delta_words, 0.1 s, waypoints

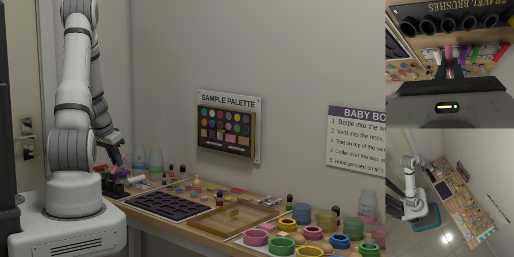R -261 526 1912, 27 92 28, -72 1 69, 16. Base. Camera 613, 0 21 98, 100 0 0

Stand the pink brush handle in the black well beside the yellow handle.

R left 37 up 7 away 6 tipaway 11 tipright 11 close 16 B499500500
